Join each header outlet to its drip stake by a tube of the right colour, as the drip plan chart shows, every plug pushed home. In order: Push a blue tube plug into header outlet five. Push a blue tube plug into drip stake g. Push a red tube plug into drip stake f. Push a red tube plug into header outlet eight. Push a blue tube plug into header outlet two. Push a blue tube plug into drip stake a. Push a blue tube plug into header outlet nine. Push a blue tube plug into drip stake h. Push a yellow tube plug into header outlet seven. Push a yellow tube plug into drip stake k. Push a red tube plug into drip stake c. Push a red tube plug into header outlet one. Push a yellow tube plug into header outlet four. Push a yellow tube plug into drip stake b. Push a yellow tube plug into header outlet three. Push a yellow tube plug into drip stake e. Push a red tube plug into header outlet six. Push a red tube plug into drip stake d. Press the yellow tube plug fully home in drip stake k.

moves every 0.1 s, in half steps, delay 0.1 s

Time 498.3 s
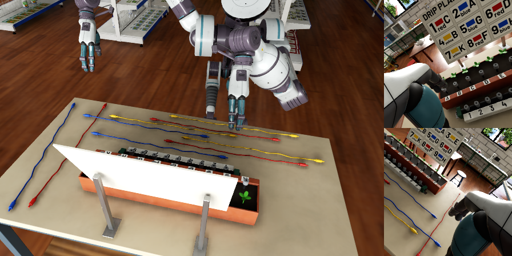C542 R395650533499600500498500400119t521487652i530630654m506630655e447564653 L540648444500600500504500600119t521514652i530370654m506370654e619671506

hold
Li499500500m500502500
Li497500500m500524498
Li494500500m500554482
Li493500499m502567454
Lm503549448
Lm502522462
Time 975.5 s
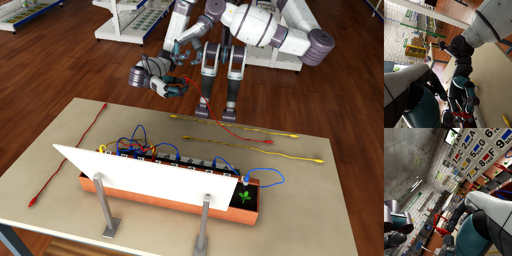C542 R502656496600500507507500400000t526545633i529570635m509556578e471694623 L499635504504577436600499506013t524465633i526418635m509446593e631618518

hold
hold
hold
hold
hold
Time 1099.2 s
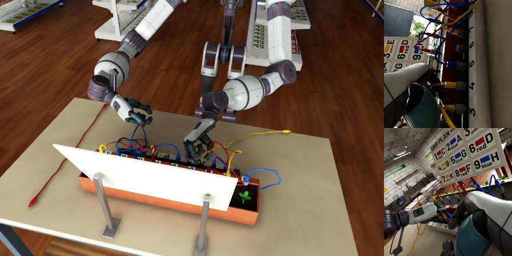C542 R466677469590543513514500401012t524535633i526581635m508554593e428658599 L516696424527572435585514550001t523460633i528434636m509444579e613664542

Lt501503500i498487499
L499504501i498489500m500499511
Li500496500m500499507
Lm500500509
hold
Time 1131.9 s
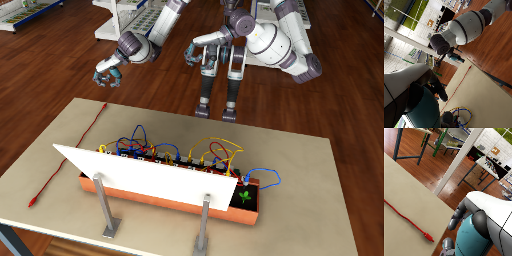C542 R403687537497600501400496506009t525538633i526579635m509555593e445685636 L507638505471585457593515468012t524465633i526419636m509446592e639654538

R475568509498518496500 L463494531476514491500
R486558503 L472494520480510492500
R497544500 L481496515487506496500
R500522500 L492498509493504499500
R501508501
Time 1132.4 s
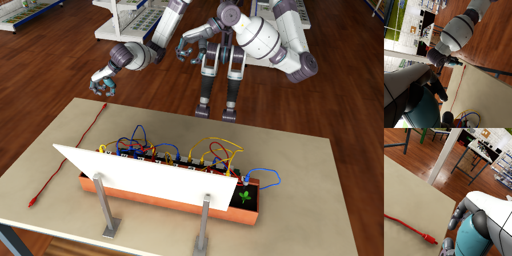C542 R397702538501600500402501520009t525538633i526579635m509555593e450689637 L498636511472577443590501456012t524465633i526419636m509446592e631650534

hold
hold
R500512492500506500500
R498526484500510500500e505500483
R500538480500512500500
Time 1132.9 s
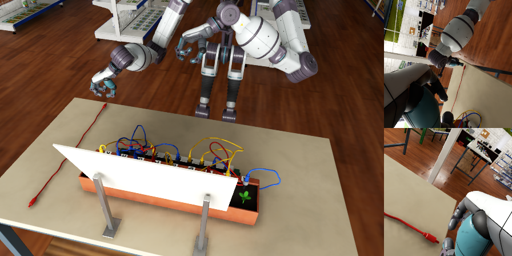C542 R397703538500600499402500521009t525538633i526579635m509555593e451689637 L498635511471576442589500455012t524465633i526419636m509446592e631650533

R500540480500512500500
R500538486500508500500
R498530496
R500522500
R500514500
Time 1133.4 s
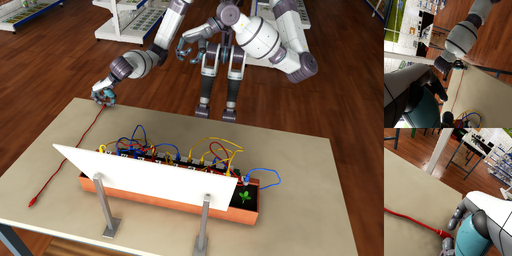C542 R397713534500600500404500529009t525538633i526579635m509555593e454690633 L498636511471577442589500455012t524465633i526419636m509446592e631650533

R500508500
Ri500501501
hold
L499500499
Rt500501500i500500501
Rt499504500i500496501
hold
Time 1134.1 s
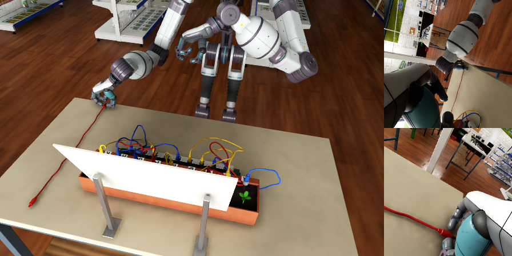C542 R396714534500600499404500529008t525538633i526578634m509555593e455690633 L498636511471577442589500455012t524465633i526419636m509446592e631650534

Rt500504500i500496501
R503502500t500503500i500496501
Ri500496501
Rt500503500i500496501
Rt500501499i500499499
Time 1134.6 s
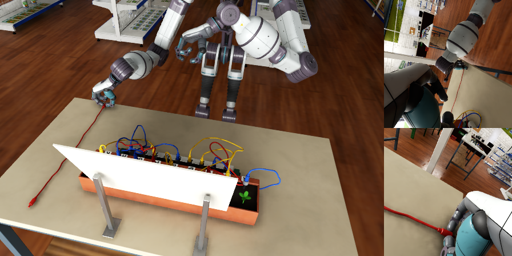C542 R396714534500600499404500529001t524543633i527573635m509555593e455690633 L498636511471577442589500455012t524465633i526419636m509446592e631650533

Rt501506497i501494497m500500497
Rt502511494i502490494m500499496
Rt502512494i502489494
Rt502513494i502488494m500500496
R500496500m500500496
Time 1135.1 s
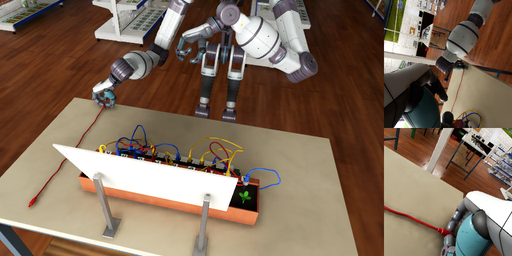C542 R397715534500600499404500529000t524544632i527571634m509554590e455690633 L498635511471577442589500455012t524465633i526419636m509446592e631650533

R503486500m500500496
R506468500497498500500m500500496
R510454498491496497500m500500496
R516446501486492495500e496500513
R518444501481486491500m500500496
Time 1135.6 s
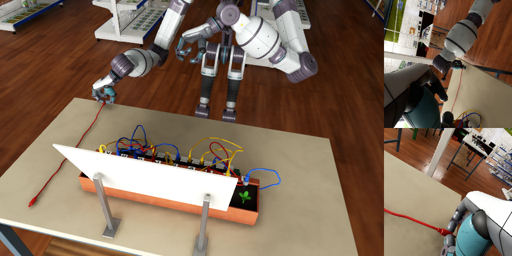C542 R398709534501600497404502527000t524545632i527570634m509554583e455690633 L498635511471577442589500455012t524465633i526419636m509446592e631650533

R518448501476482488500 L494496503
R518452501471480487500 L487492507
R518454501470480488500m500502499 L476486513
R517454500470480488500 L468482519
R516454501470480488500 L465478522
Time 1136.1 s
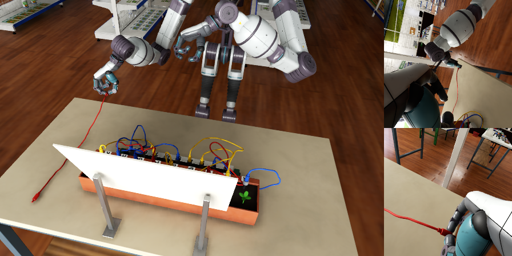C542 R404695533513596476402515510000t524545632i527570634m509555579e457692640 L495634513471577443589500455012t524465633i526419636m509446592e628650532

R517456500470480488500e513508527 L461476524
R518456501471480487500 L461474524
R517456500470480485500 L461476524
R518454498469478487500 L461476524
R520456500470478488500 L461476524
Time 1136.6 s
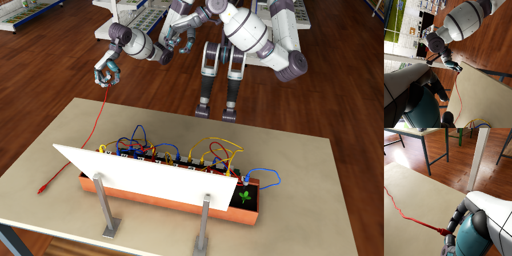C542 R409682532530584455405526486000t524545632i527571634m509556579e461694646 L485627519471577443589500455012t524465633i526419636m509446592e615646529

R524458501471480487500 L461476524
R528458499470480485500 L460474522
R532456498469480487500 L461476524
R538456498469480487500 L461474524
R540458499471480487500 L461474524
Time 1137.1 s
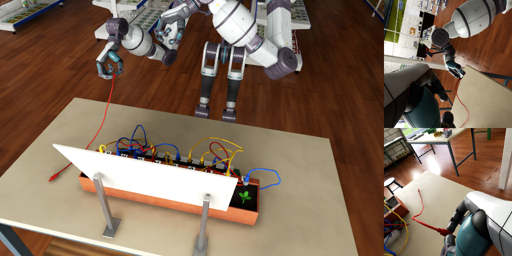C542 R417669531548566442413529460000t524545632i527571634m509556579e467696648 L475621525471577443590500455012t524465633i526419636m509446592e602642526

R540460499471480487500 L461476524
R540460496469480487500e517506508 L461476524
R540458496469478487500e498500528 L461478521
R540458499470478485500e499500524 L462488516
R538456498470480485500e511502505 L466494512
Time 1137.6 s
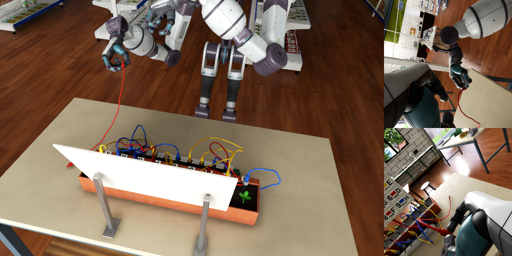C542 R429657530566543439426525437000t524545632i527571634m509556579e471698650 L464615531471577443590500455012t524465633i526419636m509446592e589637525

R540460496471480487500e502502516 L472510504
R542460493471480487500e499500516 L473516496
R541460495470480485500e513504498 L472520495
R539458493469478487500e510502496 L472518495
R539462493471480487500e497498506 L473522494
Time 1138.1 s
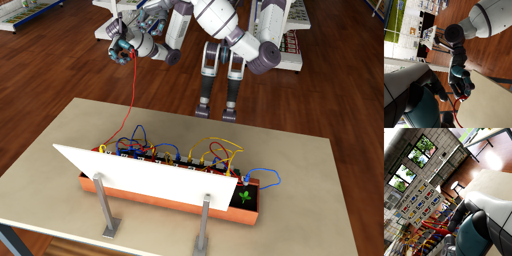C542 R440644530581518444442513420000t524545632i527571635m509556579e472698653 L456616532471577443590500455012t524465633i526419636m509446592e582636526

R535464495474482486500e503500497 L473520494
R525474497481486491500 L474520495
R517482497486492495500 L477516495
R508492497493496496500 L483514498
R504500498 L489510500
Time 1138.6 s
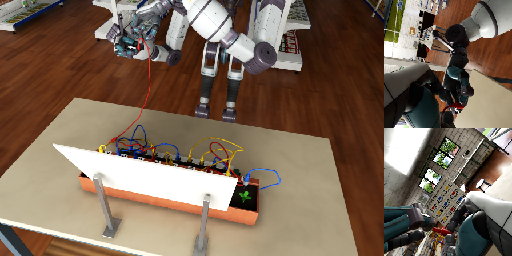C542 R449635529589501454454500411000t524545632i527571635m509556579e474699651 L449621530471577443590500455012t524465633i526419636m509446592e579638528

hold
hold
hold
hold
hold
hold
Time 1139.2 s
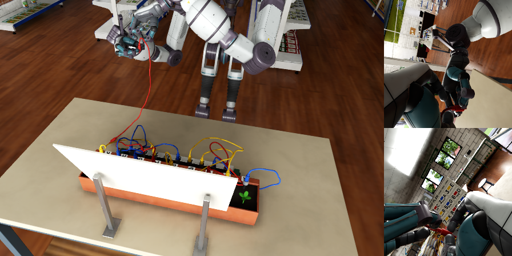C542 R449635529589499455455500411000t524545632i527571635m509556579e474699651 L447623530471577443589500455012t524465633i526419636m509446592e578638528

hold
L497508497499500504500
Rt502511495 L496518496496502510500
L496528493493502519500
L494532492491502524500
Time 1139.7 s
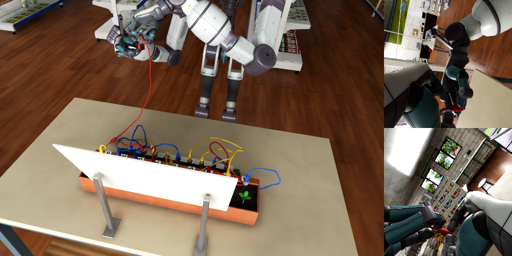C542 R449635529589499455455500411000t524545632i527571635m509556579e474699651 L446625530467574441589504455012t524465633i526419636m509446592e580641529

L496530493491502521500
L496522496493502516500m500500501
L497512497
hold
L500502500499500501500m499499501
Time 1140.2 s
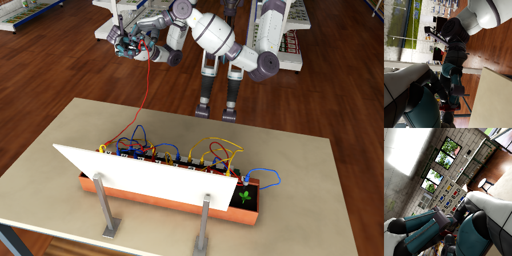C542 R449635529589499455455500411000t524545632i527571635m509556579e474699651 L445630528457566438587513453012t524465633i526419636m509446592e587651534

hold
hold
Lm500500501
hold
hold
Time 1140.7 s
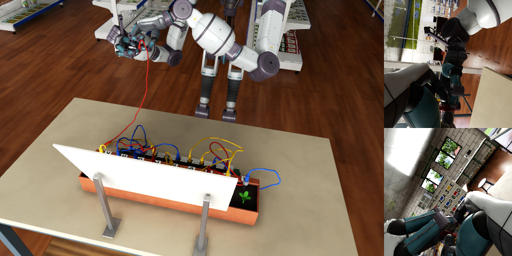C542 R449635529589499455455500411000t524545632i527571635m509556579e474699651 L445630528457565438587513453013t524465633i526419636m508445593e587652534

Lt500498500i500502500
Lt500495500i501506500
hold
Li501506500
Lt500503500i500506500
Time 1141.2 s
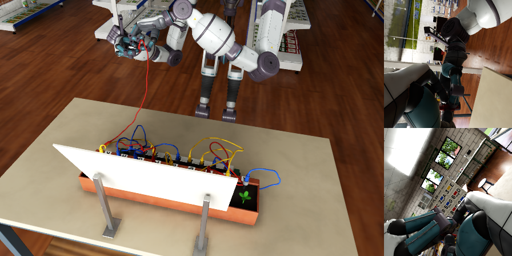C542 R449635529589499455455500411000t524545632i527571635m509556579e474699651 L445630528457565438587513453007t524462634i527424636m508445593e587652534

Li500506500
Li500506500
Li501506500
Li501506499
Lt500498499i500502498m501500500
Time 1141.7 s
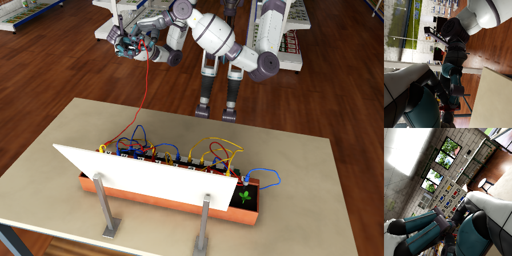C542 R449635529589499455455500411000t524545632i527571635m509556579e474699651 L445630528457565438587514453006t524465634i527432636m508445593e587652534

Lt501495498i501504497m500500498
Ri503487493 Lm500500497
Lt501495499i501504498m500500496
Lt501495499i501505498m500501496
Lt501494499i501506498
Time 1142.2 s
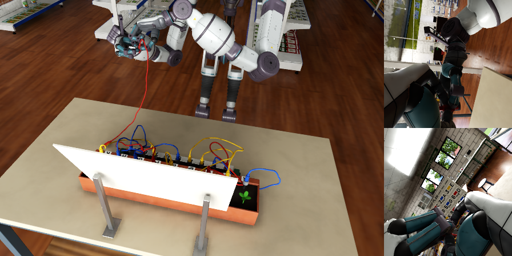C542 R449635529589499455455500411000t525545632i529570635m509556579e474699651 L445630528457565438587514453003t524462633i528433635m509445590e587652534

Li501507497m500501497
Lt501492498i501507497m500500497
Li501508496m500500497
Lt501491497m500500497
hold
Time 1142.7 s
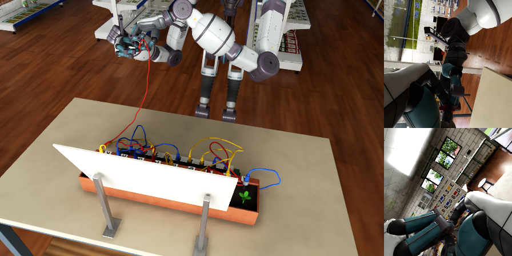C542 R449635529589499455455500411000t525545633i529570635m509556579e474699651 L445630528457565438587513453002t524462633i528434635m508445587e587652534

Lt501490496i502509495m500500497
hold
Lt501489496i502510495m500501497
hold
Lt501488495i502511494
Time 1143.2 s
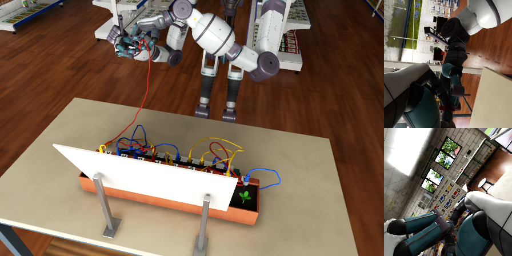C542 R449635529589499455455500411000t524545633i529570635m509556579e474699651 L445630528457565438587514453002t524462633i528434635m508445585e587652534

Lt501487495i502512494m500500498
Rt503513495i501487492
Lt502486495i499513493m500500497
hold
Lt502485494i500514492m500500497
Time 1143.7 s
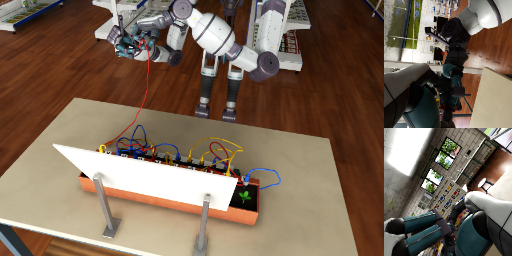C542 R449635529589499455455500411000t525545633i532570635m509556579e475699651 L445630528457565438587514453001t524461633i529435635m508444583e587652534

Ri498486492
Lt503483493i503515491
hold
hold
Lm500500498
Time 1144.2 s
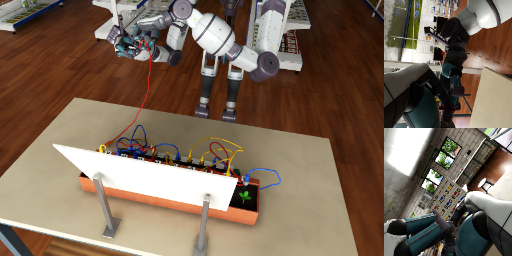C542 R449635529589499455455500411000t524545633i528570636m509556579e474699651 L445630528457565438587514453001t523461633i528435635m508444580e587652534

hold
hold
hold
hold
hold
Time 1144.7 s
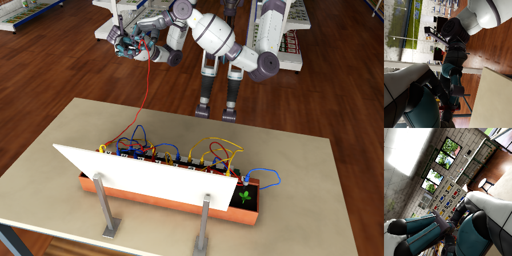C542 R449635529589499455455500411000t524545633i528570636m509556579e474699650 L445630528457565438587514453001t523461633i528435635m508444579e587652534

hold
hold
Rt504510495i502489493
Rt501504499i500495498
Rt500499500i499500500
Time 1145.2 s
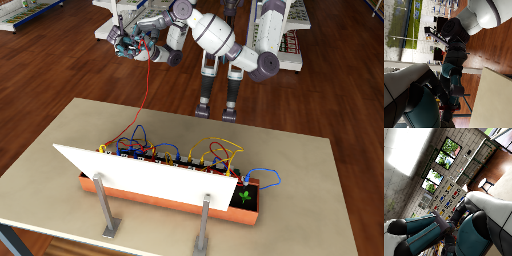C542 R449635529589499455455500411000t524545633i528571636m509556579e474699650 L445630528457565438587514453001t523461633i528435635m508444579e587652534

Ri500501500
Lt502486495i502512493
Rt501499499i501501499 Lt502490497i502509496m500500499
Rt501497500i500502500 Lt502491497i501508496
Rt501493500i499507500m500499503
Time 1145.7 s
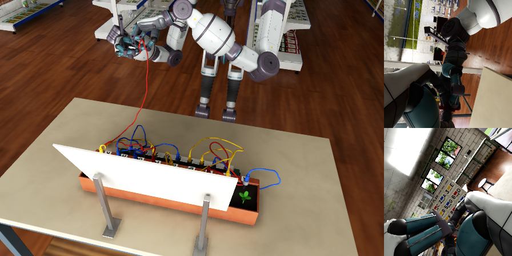C542 R449635529589499455455500411001t524543634i528573635m509556579e474699651 L445630528457565438587514453001t523461633i530435636m508444578e587652534

Rt501490500i498511499m500499507
Rt500493499i498508499m500500507
Rt500498500i499503500m500500508 Lm500500501
Rm500500507
Rm500499506 L500498500
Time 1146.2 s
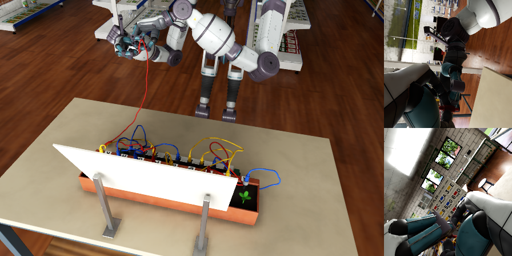C542 R449635529589499455455500411014t524534633i526582635m509555588e474699651 L445630528457565438587514453002t523461634i529435636m508444578e587652534

R496502502i500499500 L501492501
R490502504 L503484503
R483504509 L512466508501494501500
R476504513 L523448514503488500500
R468504516 L536440509503480500500e480488495
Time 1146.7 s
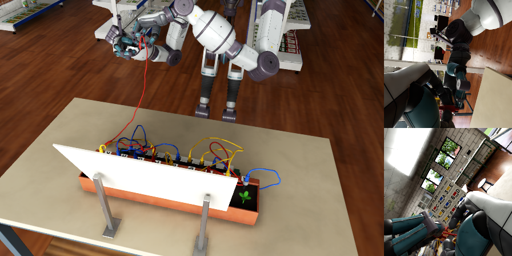C542 R447636530589499455455500411013t524535634i526581635m509554593e473698651 L447625529458565437589515456002t523461634i529435636m508444579e587651534

R462506516500498503500 L545444499504474498500t502489496i501510494e484488496
R456508514500496503500 L550470473504470498500t502488495i501511493
R449504510500496503500 L551488444504470498500t502486494i502513492
R444510507502494504500 L550512418504470498500t503485494i503514492
R441506507502492507500 L550518407504470498500
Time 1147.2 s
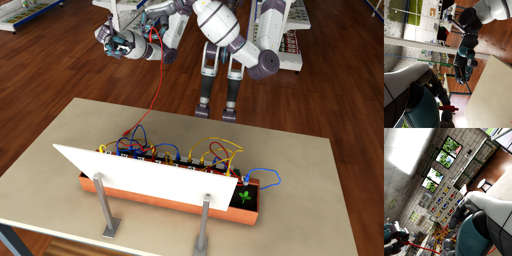C542 R435637534590501457457499410013t524535634i526581635m509554593e466696652 L460617522474568432596515479001t523461633i528435636m508444579e586648532

R441508504502492507500e446478484 L547522407504470498500
R445510500502490507500 L546524408504470498500t503483493i503515490
R456520488502490507500 L540532408503472500500i503516490
R465526473502488510500 L535540409503470500500
R476534461502488510500 L529550406504470498500i503516490
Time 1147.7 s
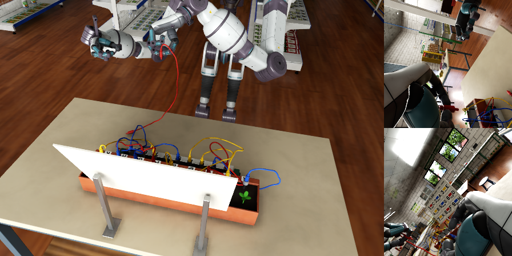C542 R421641533594507466466498406013t524535634i526581635m509554593e453691649 L473624497493572430599515506001t522461633i529435636m508444579e595651532

R482534452502488510500 L523552409504470498500
R483540451503488511500 L520556409501470499500
R483538451502488513500 L522556410501472499500
R485540452502486513500 L519560413503474500500
R486538451503488511500 L516564416503476500500
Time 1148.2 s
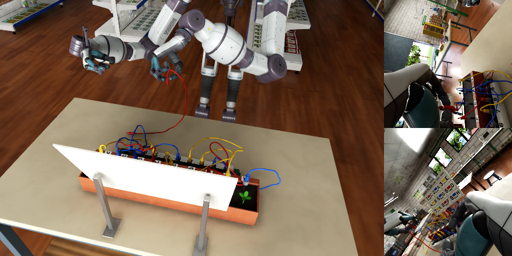C542 R417652521596517478478496402013t524535634i526581635m509554593e443684638 L480638472512575435594513533001t522461633i528435636m508444579e596653534

R492536451503488511500 L511570419500480500500
R496534449502488510500 L505576425500484500500
R506532448502490510500 L503584431500488500500
R514528447502490510500 L500586434500492500500
R521524449502490510500 L498584438499494501500
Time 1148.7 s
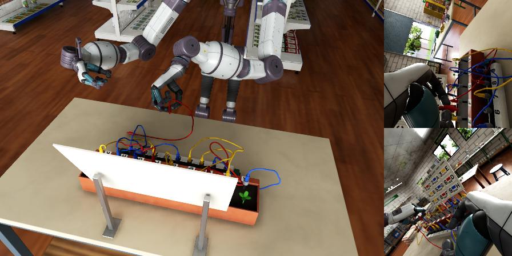C542 R416662508596525490491497401013t524535634i526581635m509554593e436677625 L483659452523576439587512548001t522461633i528435636m508444579e594656536

R524524446502490510500 L497578442499494501500e487502505
R524526446502490510500 L495570451
R524524446502490510500 L493558458499498501500
R524526446502490510500 L494552469
R524524446502490510500 L492546473
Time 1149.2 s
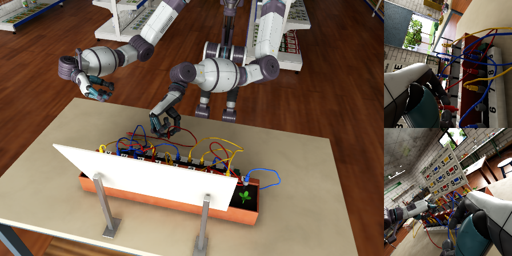C542 R422669494595533501502498400013t524535634i526581635m509554593e435671611 L483677438526576441584512553001t522461633i528435636m508444579e590657538

R524522446500490511500 L494542478
R524524446500490511500 L494538480
R523524450502490510500 L495536485
R520520453503492508500 L495530487i503514491
R516516463502494507500 L497522492t503487495i502512493m500500499
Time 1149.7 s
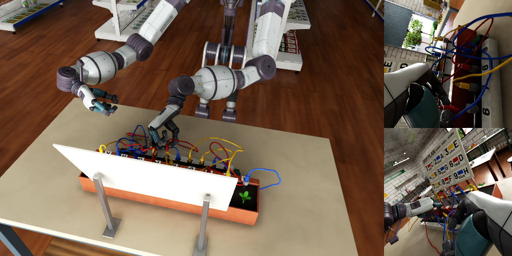C542 R429675481591540511512499401013t524535634i526581635m509554593e435662596 L481688432526576441584512552001t522461633i528435636m508444579e586657539

R512510476500496506500 L500514494t503491497i502508495
R505504489 L500508497
hold
Li500509495
hold
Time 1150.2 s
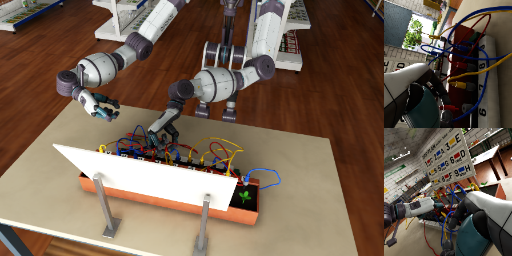C542 R431677476590542513515500401013t524535634i526581635m509554593e436658589 L481690431525576440585512552001t522461634i529435636m508444578e585657539

hold
hold
hold
R499502499 L500500497
hold
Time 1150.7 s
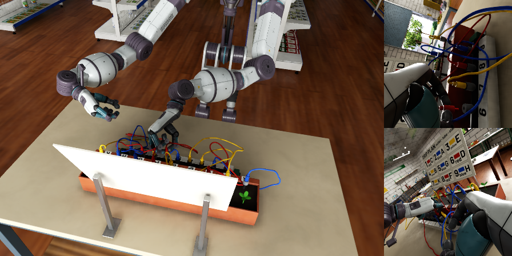C542 R431677476590543513514500401013t524535634i526581635m509554593e436658589 L481690431525576440585512552001t522461634i528435636m508444578e585657539

hold
hold
hold
hold
hold
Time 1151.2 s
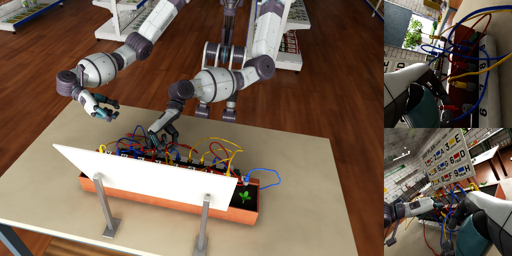C542 R430678476590543513514500401013t524535634i526581635m509554593e436658589 L481690431525576440585512552001t523461634i528435636m508444578e585657539

hold
hold
hold
hold
hold
